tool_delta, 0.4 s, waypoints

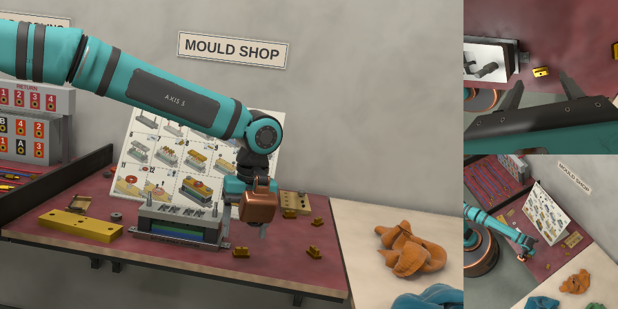R 72 384 851, 0 100 0, 99 0 16, 72. Base. Camera 444, 3 24 97, 99 -11 0

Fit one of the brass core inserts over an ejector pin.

R499500538499500501475 B500500500
